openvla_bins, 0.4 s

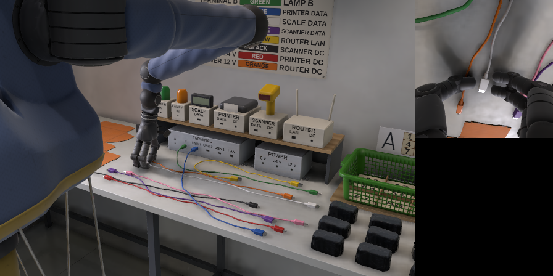R -232 102 1610, -11 94 34, -32 29 -90, 28, tips 0 -26 158, 15 25 160, -15 25 160. Base. Camera 662, 0 -94 -35

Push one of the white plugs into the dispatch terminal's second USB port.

130 129 127 128 128 128 50 128 128 128 128 128 128 128 128 128 128 128 128
